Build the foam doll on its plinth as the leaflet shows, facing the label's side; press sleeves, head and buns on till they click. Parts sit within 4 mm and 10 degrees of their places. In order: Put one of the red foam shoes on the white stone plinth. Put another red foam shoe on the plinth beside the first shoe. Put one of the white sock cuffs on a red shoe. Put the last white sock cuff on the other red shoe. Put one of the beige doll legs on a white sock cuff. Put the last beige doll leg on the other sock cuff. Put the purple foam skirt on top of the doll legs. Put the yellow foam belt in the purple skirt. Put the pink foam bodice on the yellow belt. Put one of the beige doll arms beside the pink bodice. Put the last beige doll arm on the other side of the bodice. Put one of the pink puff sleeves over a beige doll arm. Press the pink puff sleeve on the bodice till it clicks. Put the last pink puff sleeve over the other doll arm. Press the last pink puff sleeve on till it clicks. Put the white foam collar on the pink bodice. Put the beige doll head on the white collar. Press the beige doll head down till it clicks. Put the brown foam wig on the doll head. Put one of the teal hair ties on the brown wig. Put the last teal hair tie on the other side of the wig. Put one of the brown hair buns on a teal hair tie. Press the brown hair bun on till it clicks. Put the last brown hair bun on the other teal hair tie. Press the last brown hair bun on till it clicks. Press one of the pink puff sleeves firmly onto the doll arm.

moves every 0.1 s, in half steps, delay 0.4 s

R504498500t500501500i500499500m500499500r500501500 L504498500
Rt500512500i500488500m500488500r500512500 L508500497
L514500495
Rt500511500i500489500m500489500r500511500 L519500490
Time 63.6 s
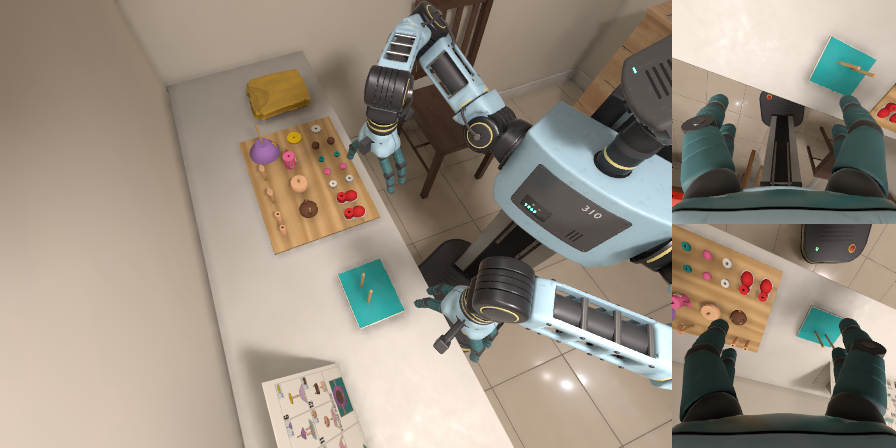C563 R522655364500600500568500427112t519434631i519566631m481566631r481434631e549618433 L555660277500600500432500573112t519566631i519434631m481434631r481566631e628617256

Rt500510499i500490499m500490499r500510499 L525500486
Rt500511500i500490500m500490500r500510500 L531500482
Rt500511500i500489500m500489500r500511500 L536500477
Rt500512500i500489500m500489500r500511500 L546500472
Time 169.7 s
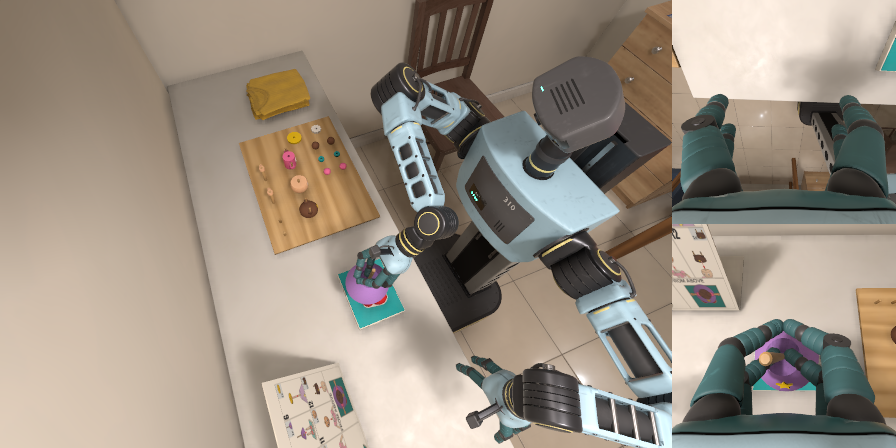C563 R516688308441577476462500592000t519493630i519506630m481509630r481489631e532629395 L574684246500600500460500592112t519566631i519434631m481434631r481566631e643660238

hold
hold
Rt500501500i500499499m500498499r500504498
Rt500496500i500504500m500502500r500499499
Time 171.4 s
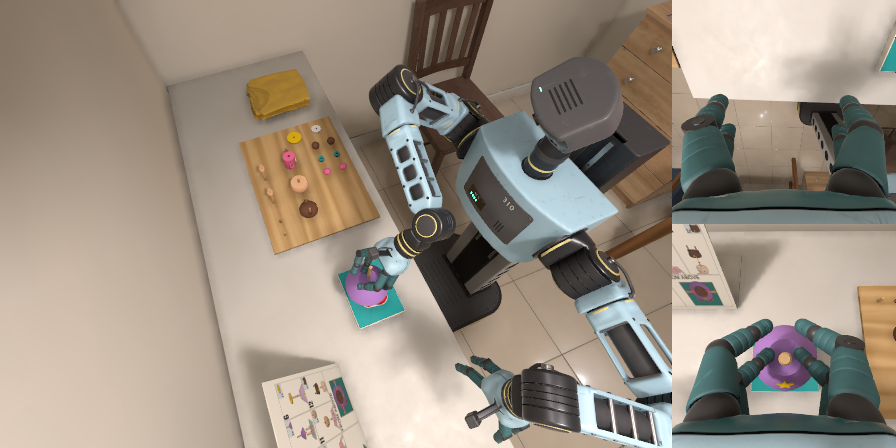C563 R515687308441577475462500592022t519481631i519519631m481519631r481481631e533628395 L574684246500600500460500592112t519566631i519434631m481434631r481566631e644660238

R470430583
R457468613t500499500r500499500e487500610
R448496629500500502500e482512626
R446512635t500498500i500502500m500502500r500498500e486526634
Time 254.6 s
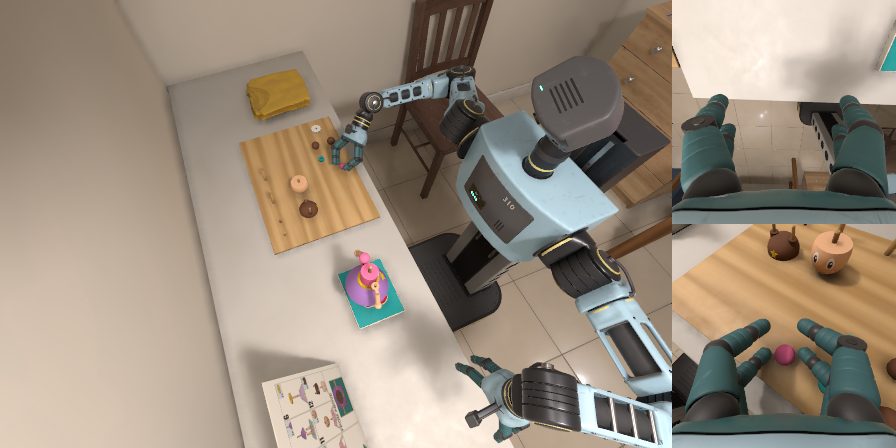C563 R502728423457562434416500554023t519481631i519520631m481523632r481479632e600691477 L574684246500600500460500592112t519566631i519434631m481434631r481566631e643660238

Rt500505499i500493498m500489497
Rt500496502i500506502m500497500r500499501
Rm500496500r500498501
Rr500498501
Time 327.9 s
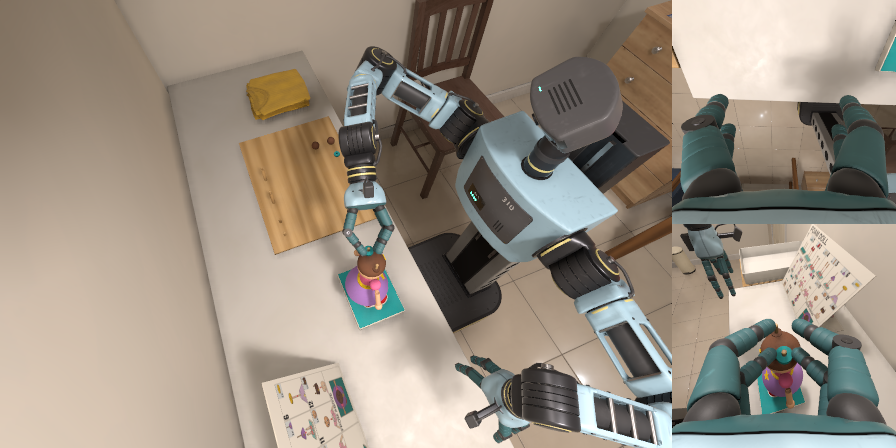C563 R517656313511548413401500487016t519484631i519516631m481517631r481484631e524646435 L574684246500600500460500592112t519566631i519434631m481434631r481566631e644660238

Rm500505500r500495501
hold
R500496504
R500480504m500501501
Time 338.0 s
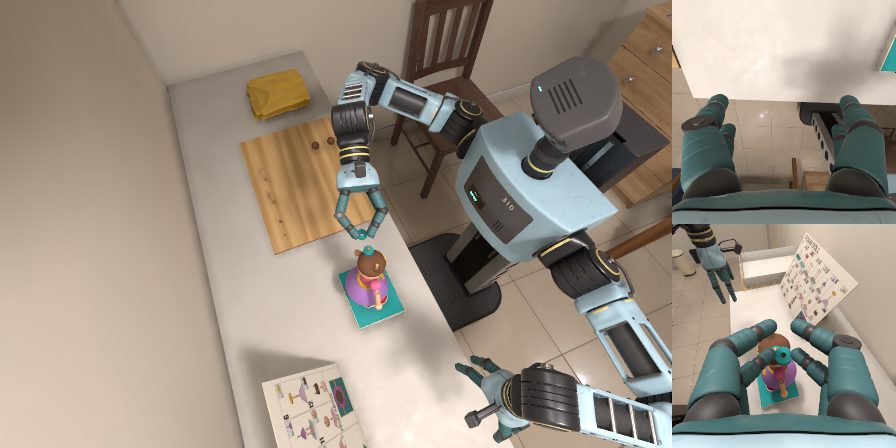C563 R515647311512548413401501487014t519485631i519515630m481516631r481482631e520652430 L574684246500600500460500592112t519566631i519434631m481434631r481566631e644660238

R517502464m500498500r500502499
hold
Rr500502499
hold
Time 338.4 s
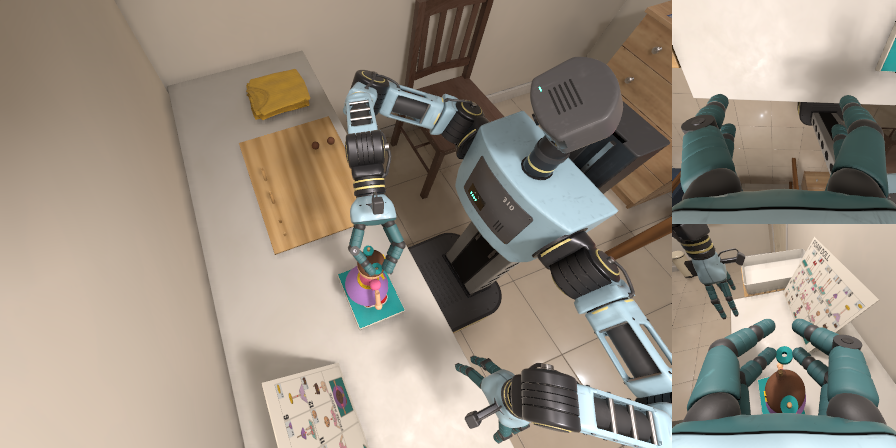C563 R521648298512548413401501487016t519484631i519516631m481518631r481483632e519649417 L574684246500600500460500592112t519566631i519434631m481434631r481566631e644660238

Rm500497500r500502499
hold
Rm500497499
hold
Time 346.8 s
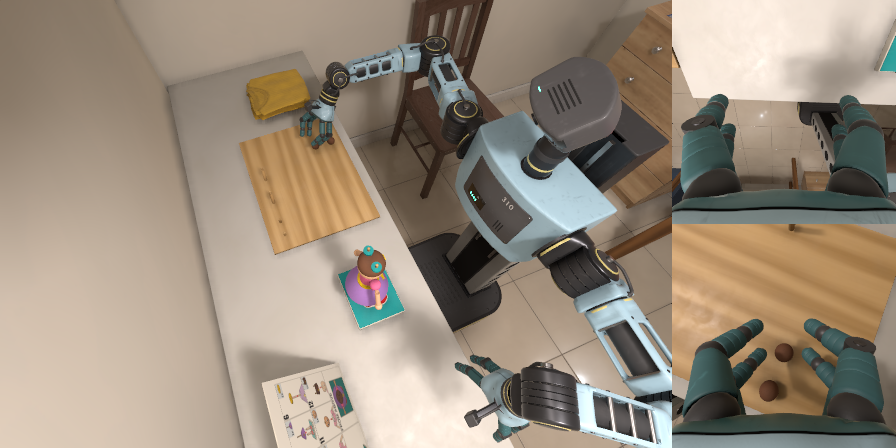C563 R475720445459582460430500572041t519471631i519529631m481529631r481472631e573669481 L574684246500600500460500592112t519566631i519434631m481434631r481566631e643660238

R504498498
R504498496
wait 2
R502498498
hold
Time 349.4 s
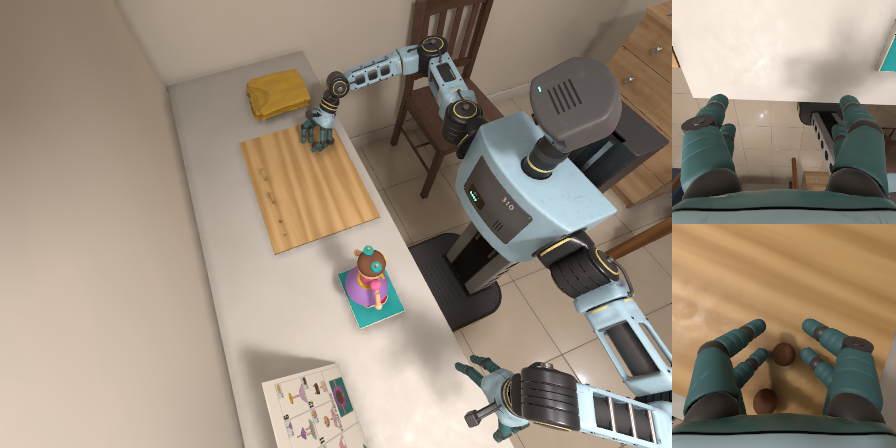C563 R475728445459582460431500572034t519475631i519525631m481526631r481474631e572669481 L574684246500600500460500592112t519566631i519434631m481434631r481566631e643660238

Rt500513495i500480492m500480492r500520492
Rt500501500i500499500m500497500r500503500
Rt500504499i500493498m500490497r500510497
Rt500494503i500510504m500499501r500501501
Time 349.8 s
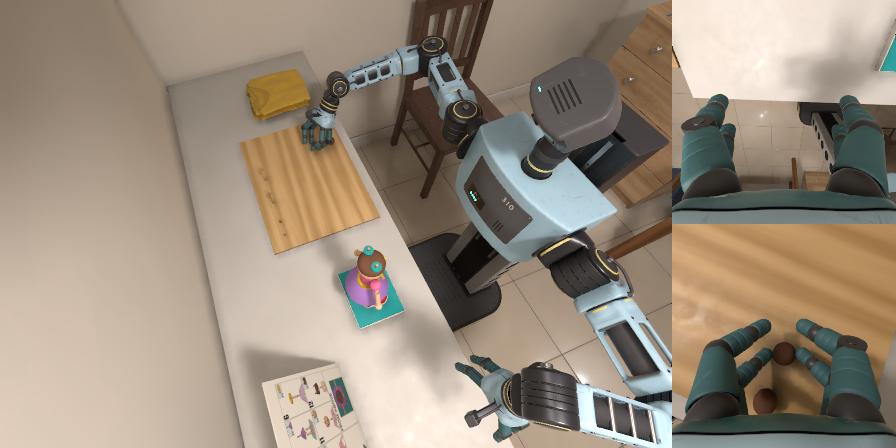C563 R475727445458582460431500572023t519480631i519520631m481522631r481478631e572669481 L574684246500600500460500592112t519566631i519434631m481434631r481566631e643660238

hold
Rm500498500
hold
Rr500502500
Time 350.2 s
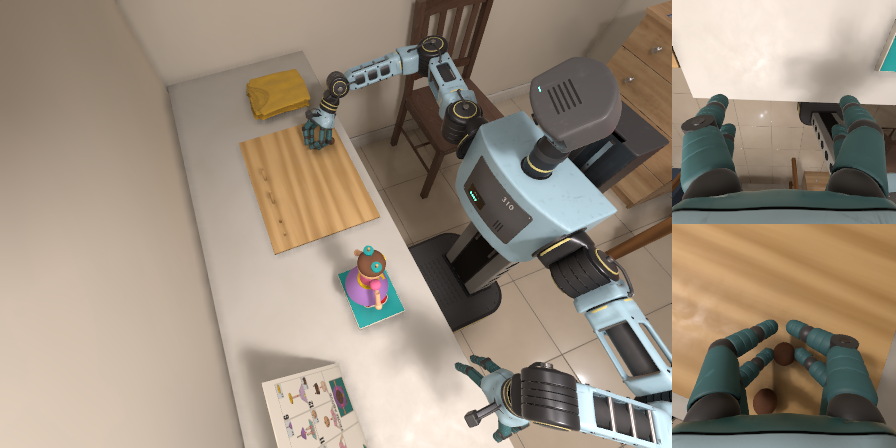C563 R475727445458582460431500572008t519486629i519511629m481519631r481481631e572669481 L574684246500600500460500592112t519566631i519434631m481434631r481566631e643660238

Rm500497500r500503500
hold
R502490500m500496500
R502472500m500496499r500503499
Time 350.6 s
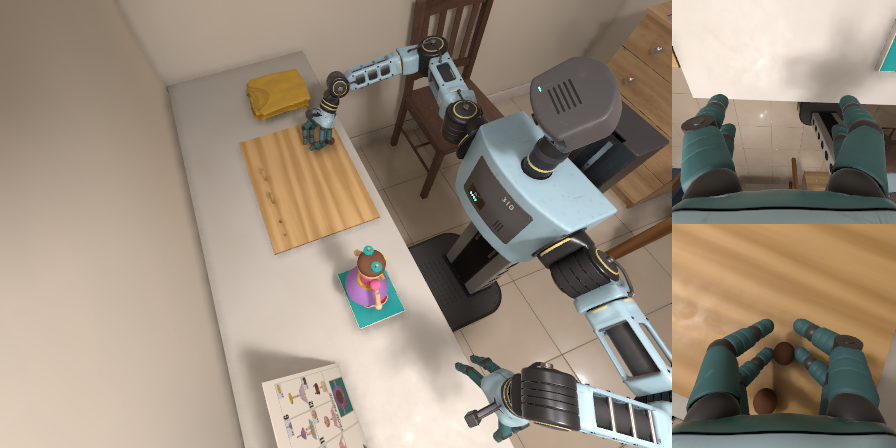C563 R475727445458582460431500572020t519482631i519518631m481519632r481481632e572669481 L574684246500600500460500592112t519566631i519434631m481434631r481566631e643660238

R502446494500498500500r500504499
R506414486500496500500e504502502
R511398466500490500500r500504498e500504500
R520394441500482500500m500496498
R526402417500476500500r500504498
R531410399500470500500r500504498
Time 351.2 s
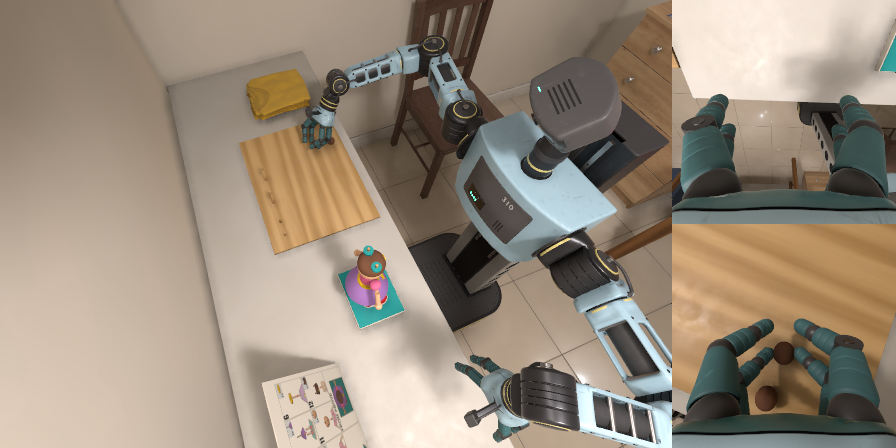C563 R475723444459582460430500572020t519482631i519518631m481519632r481481632e573669481 L574684246500600500460500592112t519566631i519434631m481434631r481566631e643660238

R533416389500466500500r500505499
R535420385500466500500r500505499
R535420383498464500500m500495499
R535420383498466500500
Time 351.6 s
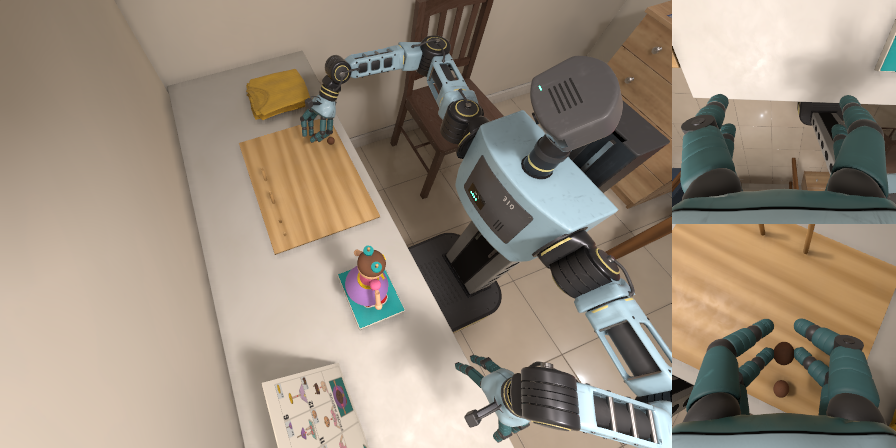C563 R478707435462582457424500565020t519482631i519518631m481519631r481481631e571669481 L574684246500600500460500592112t519566631i519434631m481434631r481566631e643660238

R537420383498464500500
R537420385498466500500
R537420385498466500500
R535420385500466500500
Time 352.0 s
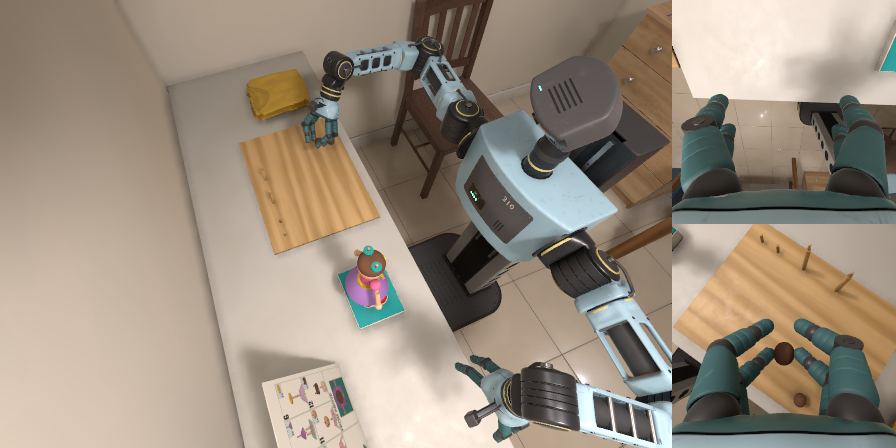C563 R483694417471582451413499550020t519482631i519518631m481519631r481482631e563668479 L574684246500600500460500592112t519566631i519434631m481434631r481566631e643660238

R535422385500466500500m500495498
R535422385500464500500r500505498e412476435
R537422385498466500500e416468428
R537420385498466500500e420460420
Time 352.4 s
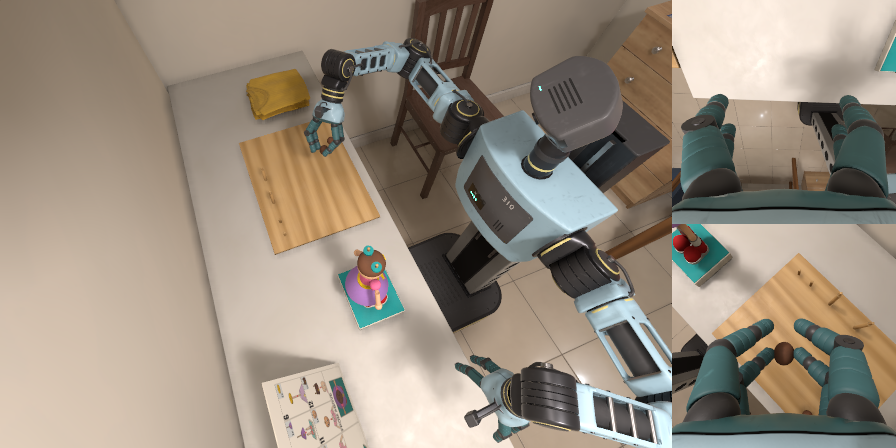C563 R489681398480582446406499533020t519482631i519518631m481519631r481481631e550666473 L574684246500600500460500592112t519566631i519434631m481434631r481566631e643660238

R537420385498466500500r500505499
R537420385498466500500m500495499
R537422385498466500500
R537426385498468500500
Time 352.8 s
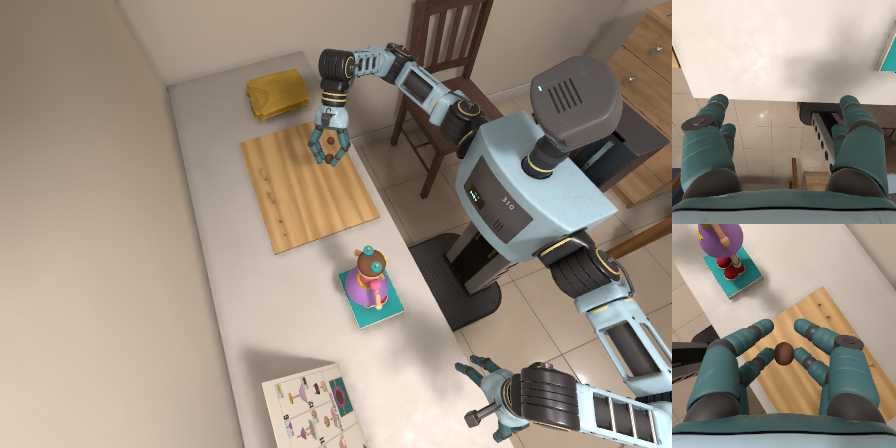C563 R494669380491582444401500515020t519482631i519518631m481518631r481482631e536662462 L574684246500600500460500592112t519566631i519434631m481434631r481566631e644660238

R539434385498470500500m500494499
R541444383498474500500
R545456383498480502500e479456397
R547470383498486502500e487460404
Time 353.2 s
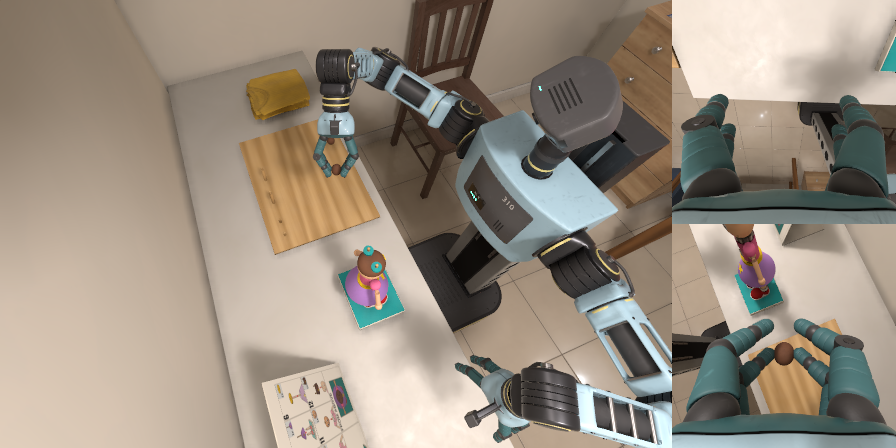C563 R500656361502582443400500496020t519482631i519518631m481518631r481482631e526655446 L574684246500600500460500592112t519566631i519434631m481434631r481566631e644660238

R547484385498490502500m500495498
R547496389r500506499
R541502403
R532506425r500506498
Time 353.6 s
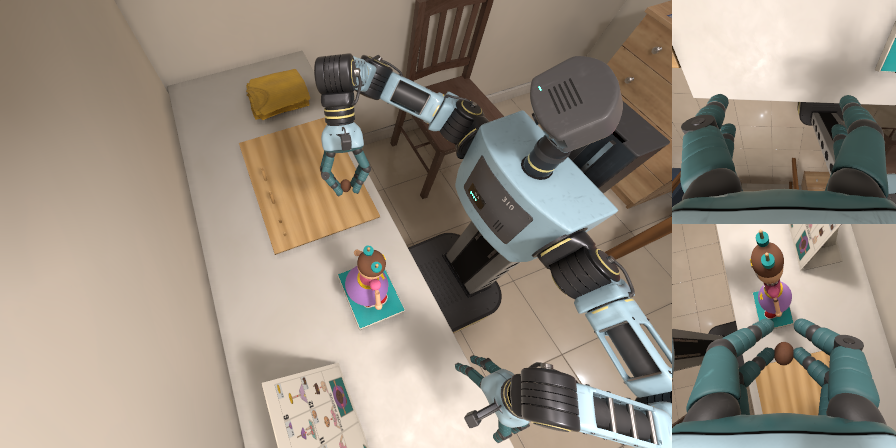C563 R506648342511582444402500482020t519482631i519518631m481518631r481482631e521648429 L574684246500600500460500592112t519566631i519434631m481434631r481566631e644660238

R521504451
hold
R506500492
Rm500494498
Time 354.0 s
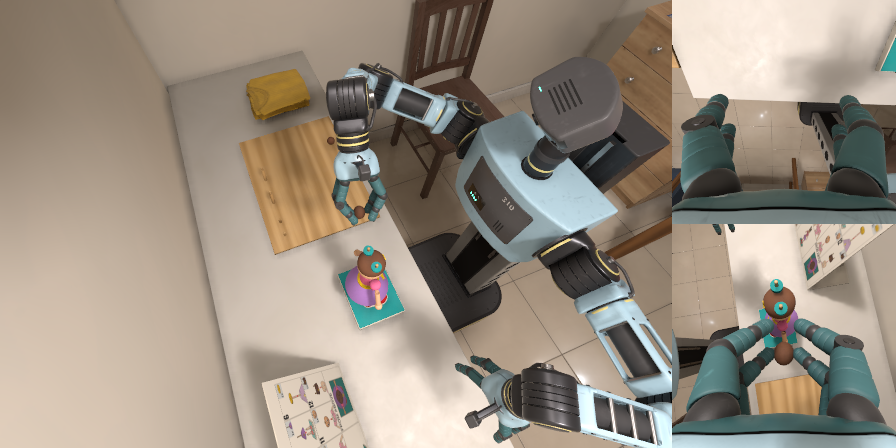C563 R514647325513582444402500478020t519482631i519518631m481518631r481482632e521644416 L574684246500600500460500592112t519566631i519434631m481434631r481566631e644660238

hold
hold
hold
R500500504
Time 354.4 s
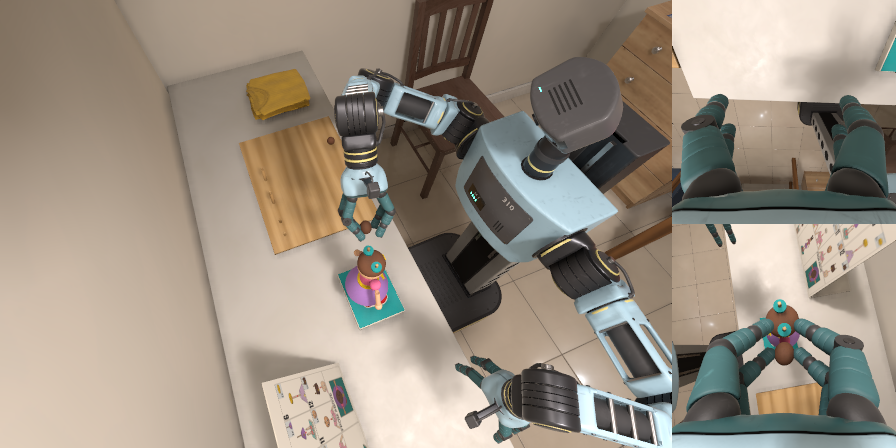C563 R515647320512582444402500478020t519482631i519518631m481518631r481482631e521644414 L574684246500600500460500592112t519566631i519434631m481434631r481566631e644660238

R500500506
Rr500505499
R500500506
hold
Rr500505498
hold
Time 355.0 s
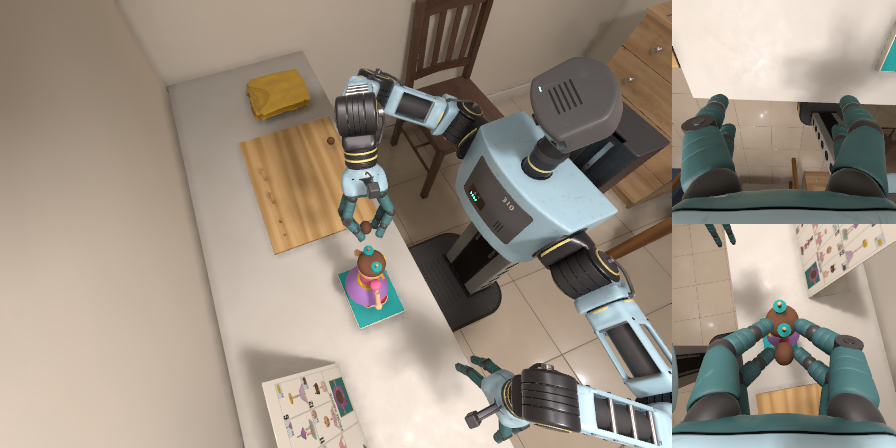C563 R515647320512582444402500479020t519482631i519518631m481518631r481482631e521644414 L574684246500600500460500592112t519566631i519434631m481434631r481566631e644660238

hold
hold
hold
hold
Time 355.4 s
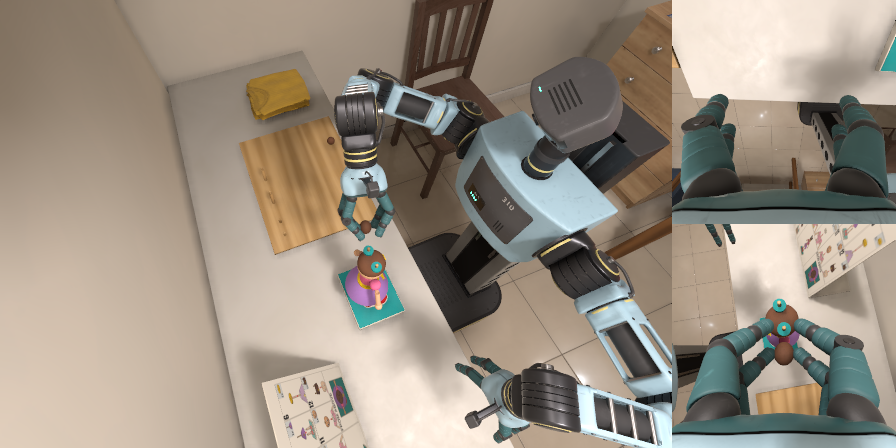C563 R515647320512582444402500478020t519482631i519518631m481518631r481482631e521644415 L574684246500600500460500592112t519566631i519434631m481434631r481566631e644660238

R506502484
R511504466
R513506452500500498500r500504499
R513508452
R509510466
R506514484
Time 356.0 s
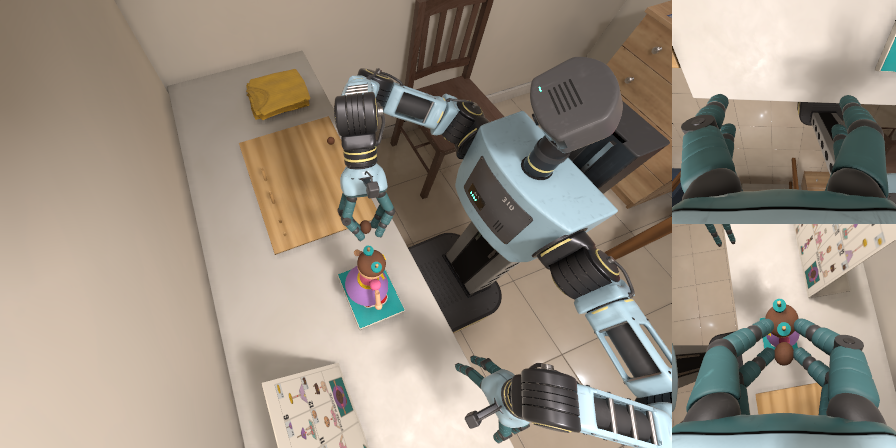C563 R516648318512582444402500478020t519482631i519518631m481518631r481482631e521644413 L574684246500600500460500592112t519566631i519434631m481434631r481566631e644660238

R504520496
R502522502
R500520504r500506498
R500516502r500507498
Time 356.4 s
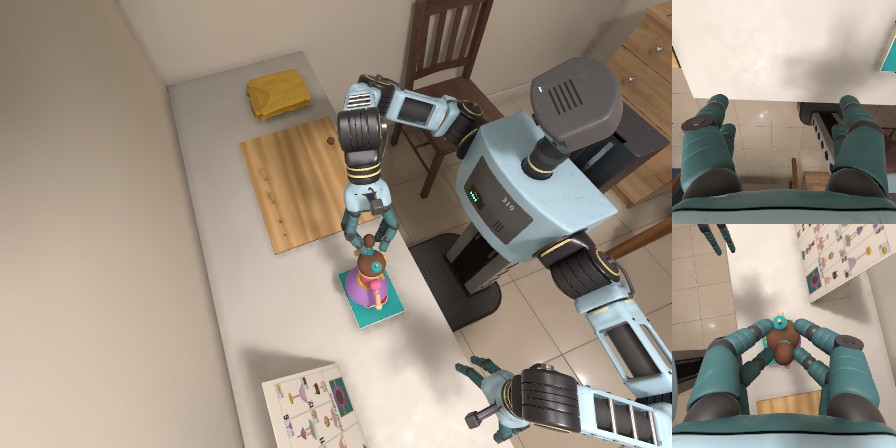C563 R517649312513582444402501478020t519482631i519518631m481518631r481481631e521644408 L574684246500600500460500592112t519566631i519434631m481434631r481566631e644660238

R500514502
Rr500508498
Rr500509498
hold
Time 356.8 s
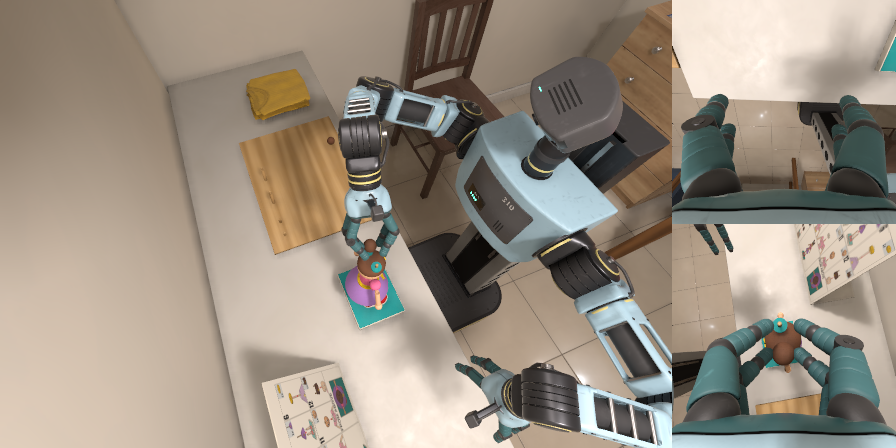C563 R517652312513582443402500479020t519482631i519518631m481518631r481480631e520645409 L574684246500600500460500592112t519566631i519434631m481434631r481566631e644660238

hold
Rm500492498r500510497
hold
hold
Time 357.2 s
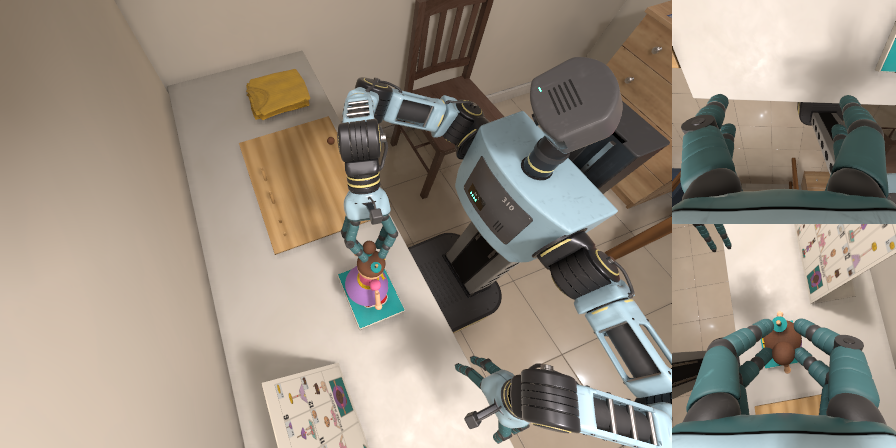C563 R517653312513582444402501479020t519482631i519518631m481519631r481480632e520646409 L574684246500600500460500592112t519566631i519434631m481434631r481566631e644660238

Rr500510497
Rm500491498
Rr500511497
Rm500490498
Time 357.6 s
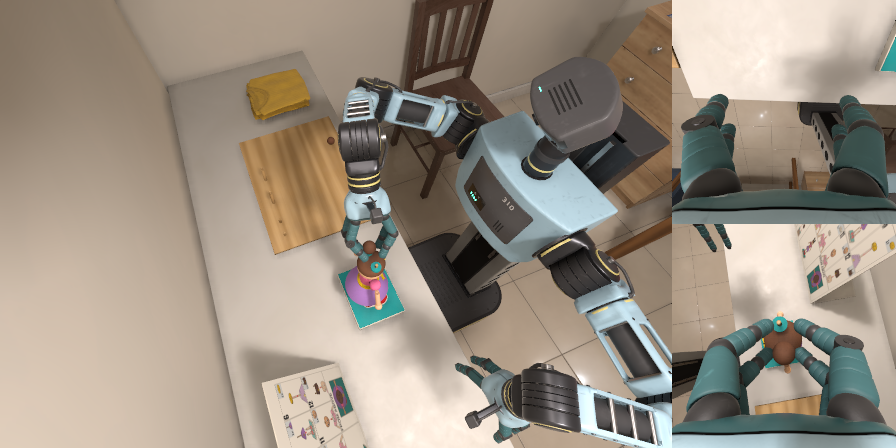C563 R517653312513582444402501479020t519482631i519518631m481520631r481480632e520646409 L574684246500600500460500592112t519566631i519434631m481434631r481566631e644660238

Rm500490497r500511496
Rm500489497
hold
Rt500496500i500504500m500493497r500506497
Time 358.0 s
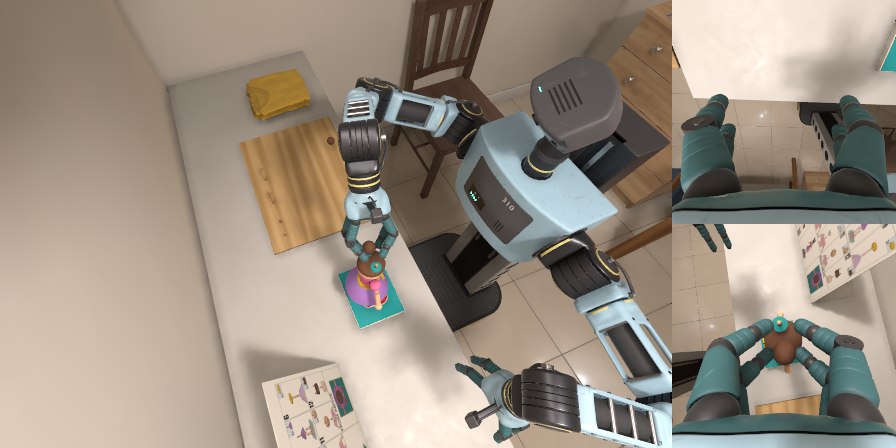C563 R517653312513582444402501478020t519482631i519518631m481520632r481481631e520646409 L574684246500600500460500592112t519566631i519434631m481434631r481566631e644660238

Rt500491500i500509500m500498497r500500497
Rm500500497r500499498
Rm500501497r500498498
Rm500502499r500497500
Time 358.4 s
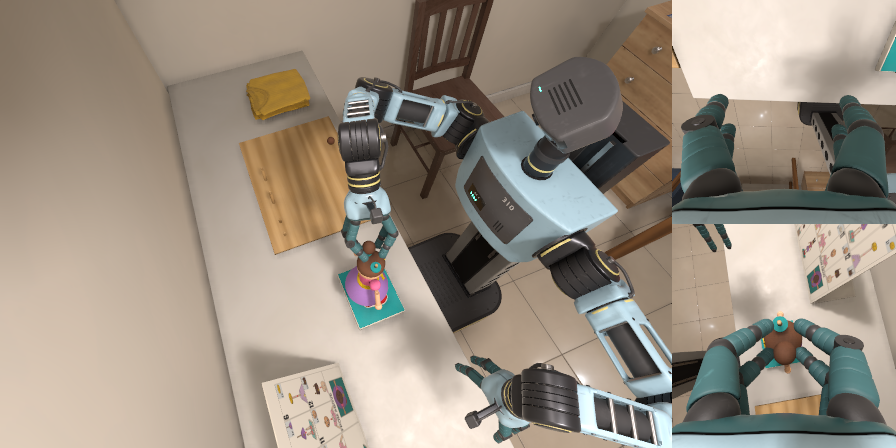C563 R517653312513582444402501478023t519480631i519520631m481520632r481481631e520646409 L574684246500600500460500592112t519566631i519434631m481434631r481566631e644660238

Rm500503500r500497500
R502498504m500504501r500496501
R502488504m500504502r500496502
R502474504t500503500i500497500m500500502r500500502
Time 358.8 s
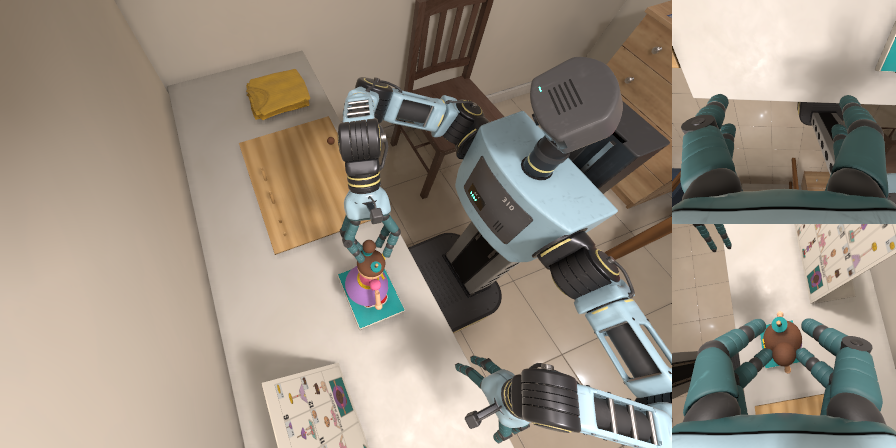C563 R517653312513582444402501478037t519473631i519527631m481522629r481478629e520646409 L574684246500600500460500592112t519566631i519434631m481434631r481566631e644660238

R502466502t500507499i500490498m500492499r500508499
R502466500t500503500i500497500m500498500r500502500
R504476500
R502486502
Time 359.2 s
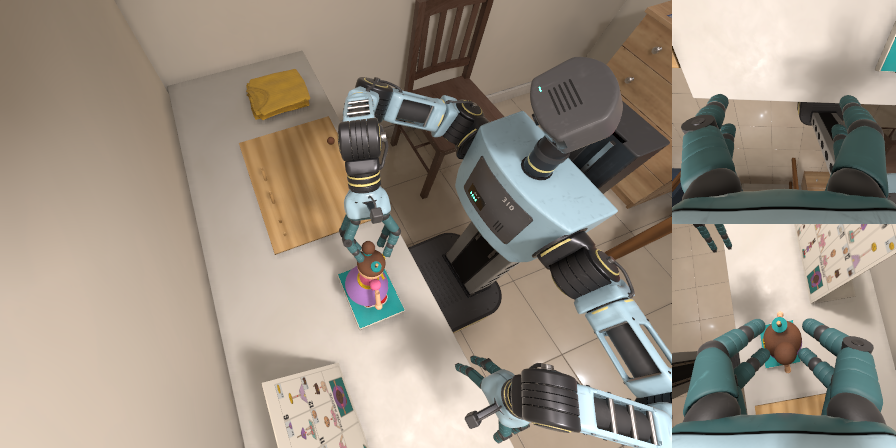C563 R517652312513582444402501478037t519473631i519527631m481525631r481475631e520645408 L574684246500600500460500592112t519566631i519434631m481434631r481566631e644660238

hold
Rt500505500i500495500m500496501r500504501
Rr500504500
Rt500505500i500495500r500505500
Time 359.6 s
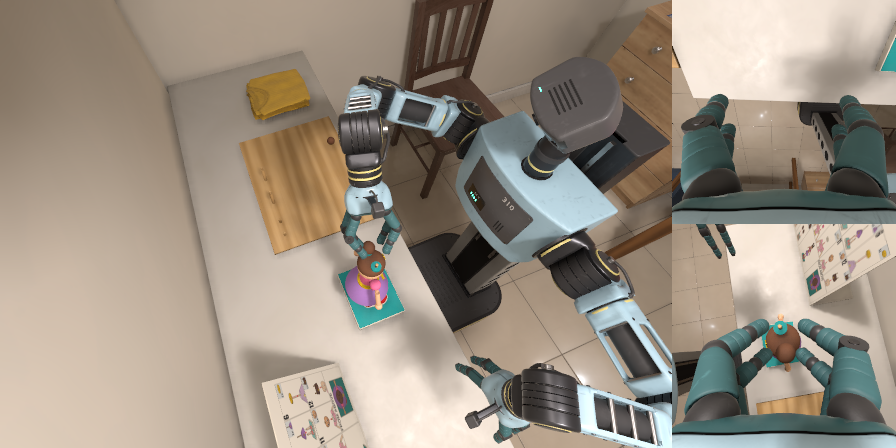C563 R517648311513582444402501478030t519477631i519523631m481522631r481478631e521643407 L574684246500600500460500592112t519566631i519434631m481434631r481566631e644660238

Rt500505500i500495500m500494500r500505500
Rt500505500i500495500m500494500r500505500
Rt500505500i500495500m500494500r500505500
Rt500505500i500495500m500494500r500505500
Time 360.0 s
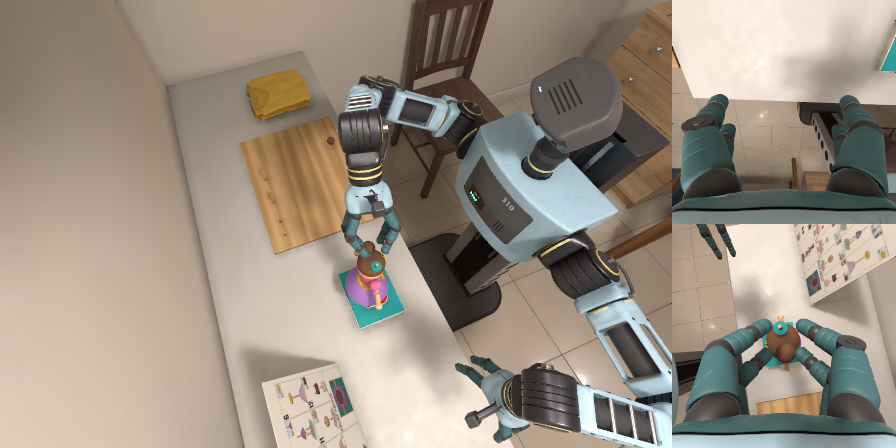C563 R517648311513582444402501478021t519481631i519519631m481519631r481480631e521643407 L574684246500600500460500592112t519566631i519434631m481434631r481566631e644660238

Rt500504500i500495500r500505500
Rt500504499i500495499m500494498r500505499
Rt500510495i500485493m500484492r500515493
Rt500501500i500499500m500499500r500501500
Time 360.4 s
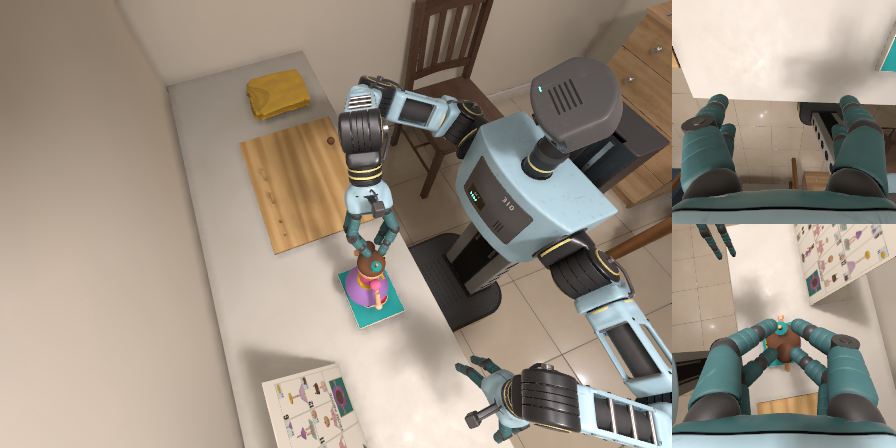C563 R517648311513582444402501478010t519487631i519514631m481513631r481486631e521643407 L574684246500600500460500592112t519566631i519434631m481434631r481566631e644660238

R502502504t500498501m500503501
R502508504
R502514504
R500516502
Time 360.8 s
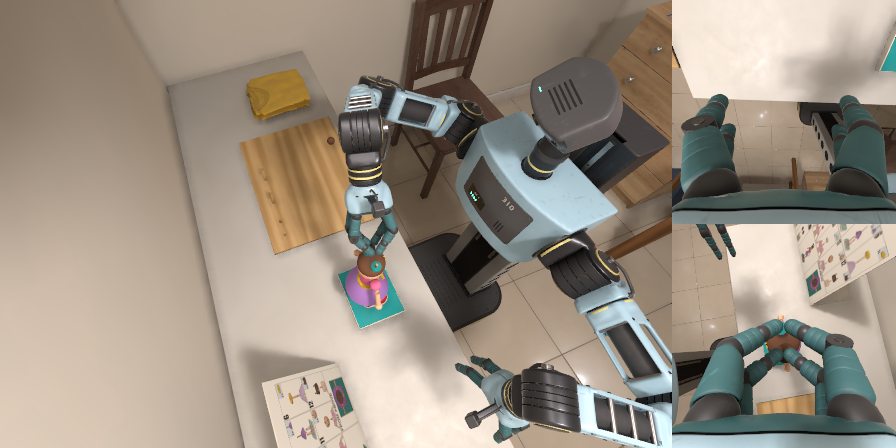C563 R517648311513582444402501478000t519493629i519506629m481505629r481493629e521643407 L574684246500600500460500592112t519566631i519434631m481434631r481566631e644660238

R500516502
R500516504
R502518504m500501501
R500520502
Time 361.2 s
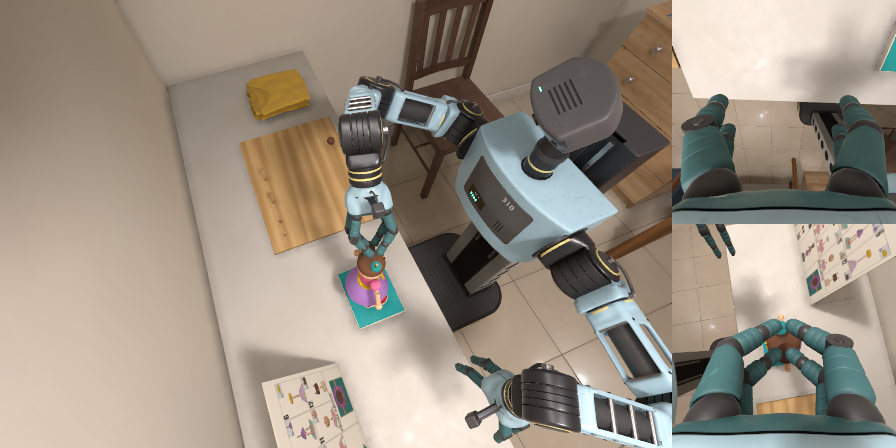C563 R517649311513582444402501478003t519490631i519509631m481510631r481490631e521644407 L574684246500600500460500592112t519566631i519434631m481434631r481566631e644660238

R500520500r500501500
R500516498
R500506498m500498500e502496500
R500492500
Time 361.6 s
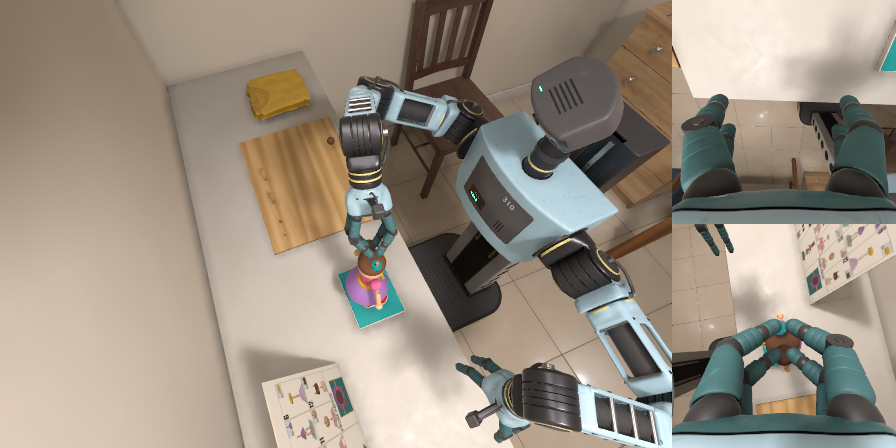C563 R518651312512581443402500479003t519490631i519509631m481511631r481489631e520645408 L574684246500600500460500592112t519566631i519434631m481434631r481566631e644660238

R500482500500500500500r500502501
R502470502m500497500
R502472502
R504480504m500499500r500501500
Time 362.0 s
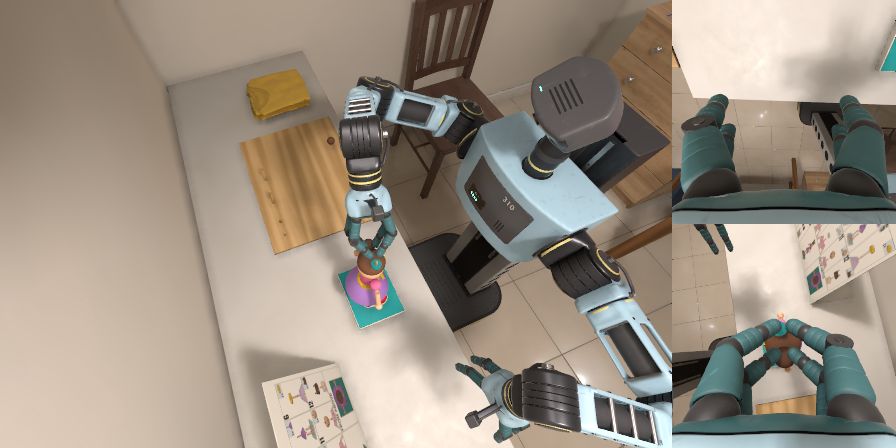C563 R517651312513582444402500479003t519490631i519509631m481512631r481489631e521644408 L574684246500600500460500592112t519566631i519434631m481434631r481566631e644660238

Rr500499499
hold
hold
Rm500501500
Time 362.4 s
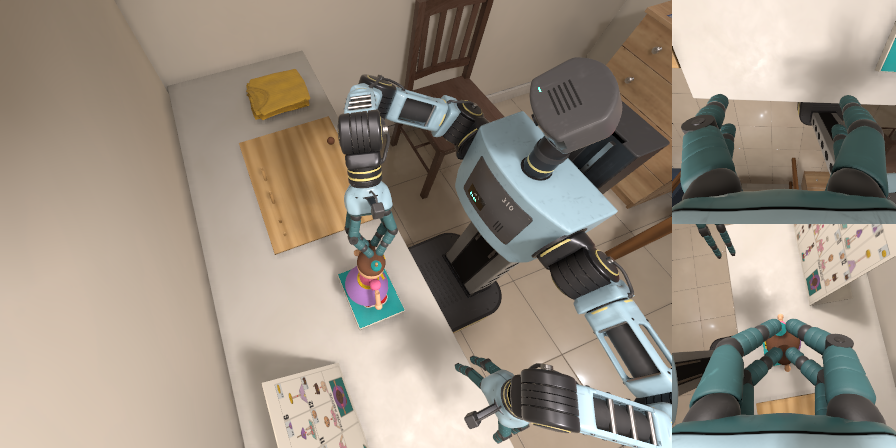C563 R517648311513582444402501479003t519490631i519509631m481509631r481491632e522642407 L574684246500600500460500592112t519566631i519434631m481434631r481566631e644660238

R500498504
R496492516
R489486534
R478488563
R465492591t500499500i500501500
R459504615500504500500
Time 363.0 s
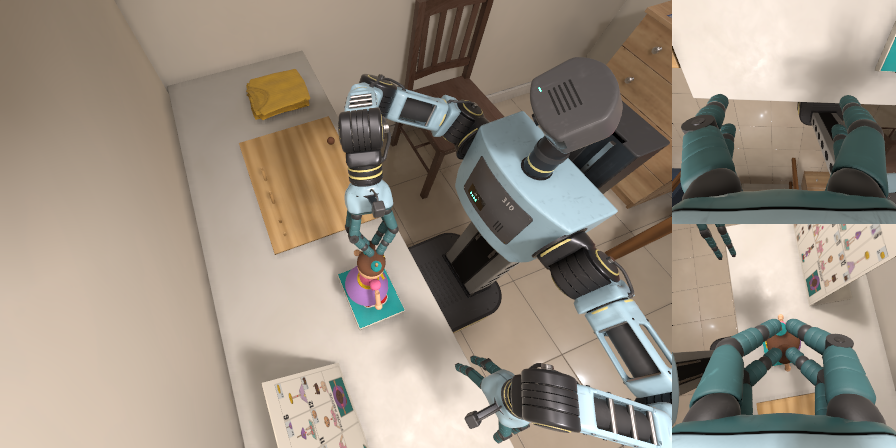C563 R517647311513582444402500479003t519490631i519509631m481510631r481490631e522642407 L574684246500600500460500592112t519566631i519434631m481434631r481566631e644660238

R456514629500508500500t500498500i500502500m500502499r500498500
R462530633502514500500i500502500
R466542633502520500500t500497500i500503500m500503499r500497500
R472554631502524500500t500498500m500503500e524544625
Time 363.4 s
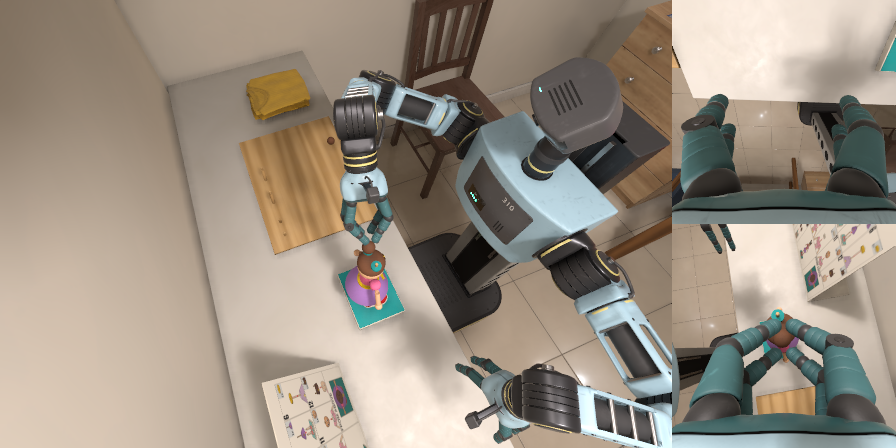C563 R513646321512582443402500479004t519490631i519510631m481510632r481490631e521644416 L574684246500600500460500592112t519566631i519434631m481434631r481566631e644660238

R478564627502528498500t500497500i500504500m500504500r500496500e538544629
R482570628502532498500e548544623
R484572626502534498500t500497500i500504500m500504500r500496500
R484572626502534498500
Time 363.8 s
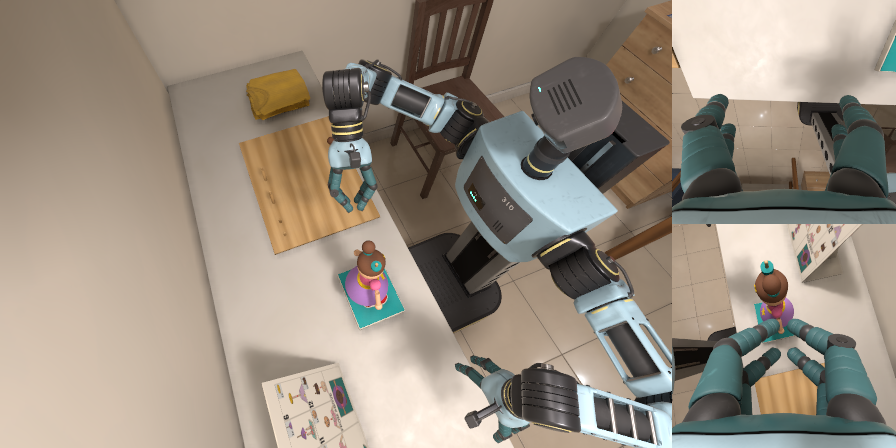C563 R507650341507581442401499487009t519487631i519512631m481512631r481488631e522651435 L574684246500600500460500592112t519566631i519434631m481434631r481566631e644660238

R484572624502532498500t500496500i500504500m500503500r500497500
R482572624502532498500
R482572624502534500500t500496500i500504500m500503500r500496500
R484572624502534500500r500497500
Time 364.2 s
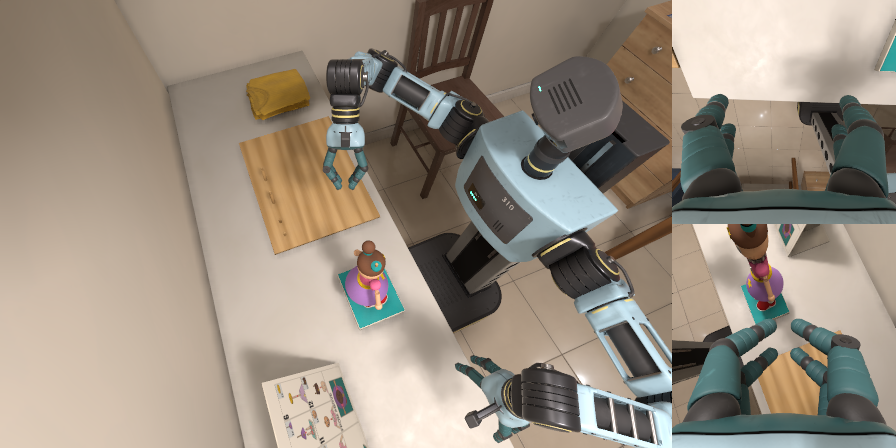C563 R503661361497581442400500504016t519484631i519516631m481516631r481484631e531658455 L574684246500600500460500592112t519566631i519434631m481434631r481566631e644660238

R484572624502534500500t500497500i500503500m500504500r500496500
R484572624502532500500
R484572624502534498500t500497500i500503500m500504500r500496500
R484572624502534498500e603516539
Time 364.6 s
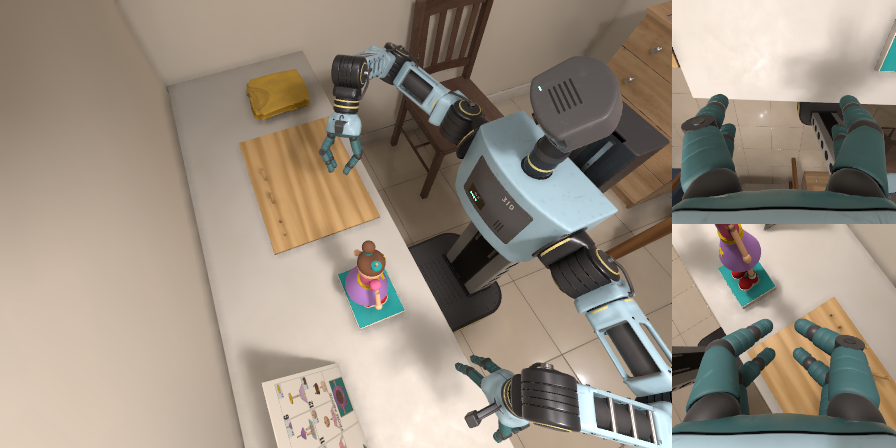C563 R500673381487581443403500523023t519480631i519520631m481519631r481481631e546665470 L574684246500600500460500592112t519566631i519434631m481434631r481566631e644660238

R484570624502534500500t500496500i500504500m500504500r500496500e597516531
R484570624502534500500r500498500e593514523
R484570624502534500500t500497500i500504500m500504500r500497500e586508516
R484572624502534500500t500498500e578506512
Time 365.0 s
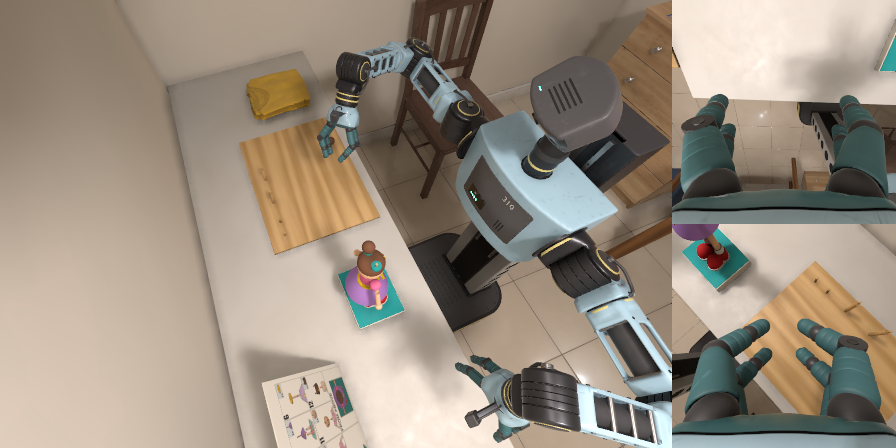C563 R497684400477581447408500540029t519477631i519523631m481523631r481477631e564668479 L574684246500600500460500592112t519566631i519434631m481434631r481566631e644660238

R485572622502532500500t500498500i500503500m500503500r500497500e570504508
R485574618502530500500t500498500e558506502 Le498500500
R487576612502526500500r500498500e546504499
R489578602502520500500i500501500e534506499
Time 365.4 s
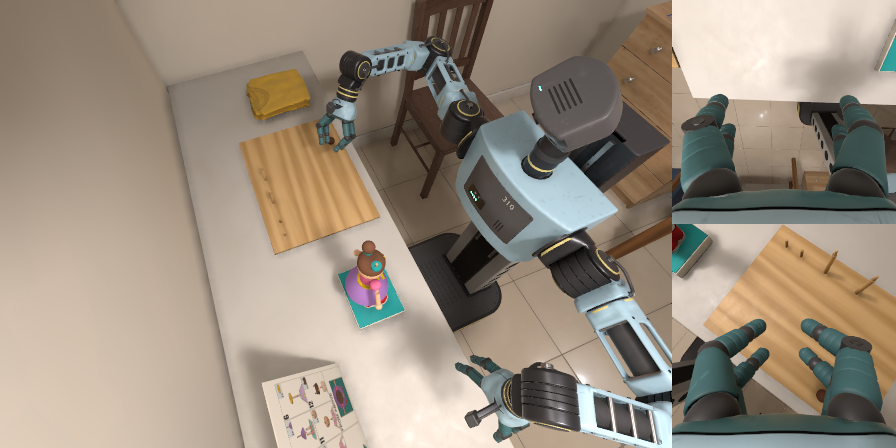C563 R494696420468582452417501556037t519473631i519526631m481526631r481474631e578670482 L574684246500600500460500592112t519566631i519434631m481434631r481566631e643660238

R491578590502514500500
R494568570
R497554550
R499532530
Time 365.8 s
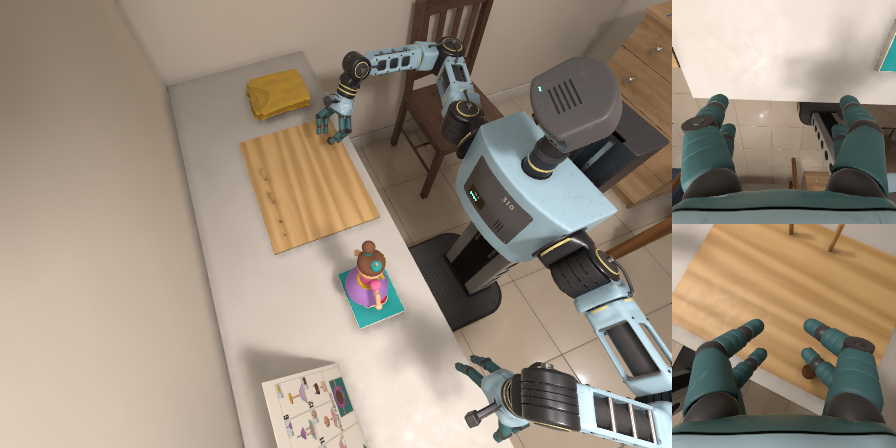C563 R491708438461582458427501568041t519472631i519528631m481529631r481472631e586671482 L574684246500600500460500592112t519566631i519434631m481434631r481566631e643660238

R500516514
hold
hold
hold
